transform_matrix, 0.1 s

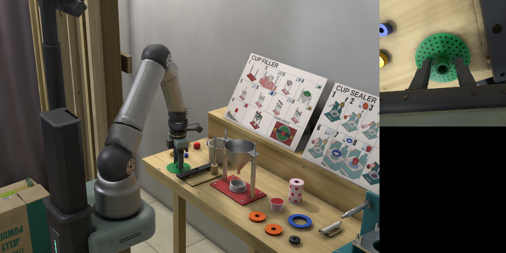R 467 267 24, 0 0 -100, -29 -96 0, 42. Camera -679 -1346 1075, 55 73 -41, 80 -60 0
matrix: 0.958 -0.288 0.002 0.467 -0.288 -0.958 -0.001 0.267 0.003 0.001 -1.000 0.024; gripper: 0.042

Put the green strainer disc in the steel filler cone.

matrix: 0.958 -0.288 -0.004 0.467 -0.288 -0.958 0.004 0.267 -0.005 -0.003 -1.000 0.024; gripper: 0.002
